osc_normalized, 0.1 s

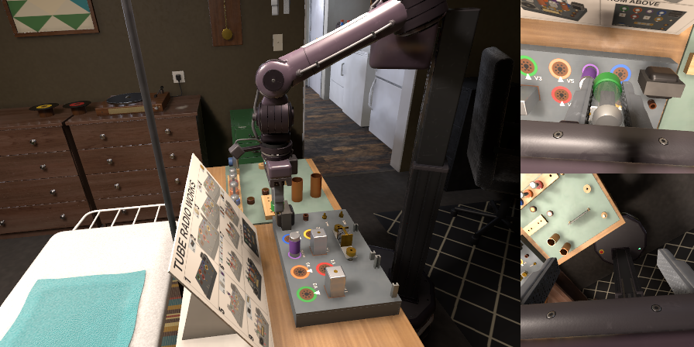R 436 88 574, 0 0 -100, 0 -100 0, 110. L 261 647 183, 0 0 -100, 48 -88 0, 30. Base. Camera 41 1250 595, 35 -81 -46, -93 -38 -5

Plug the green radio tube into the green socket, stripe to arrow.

[0.000, 0.000, 0.000, 0.000, 0.000, 0.000, -1.00, -0.115, 0.125, -0.031, 0.000, 0.000, 0.000, 1.00, 0.000, 0.000, 0.000]
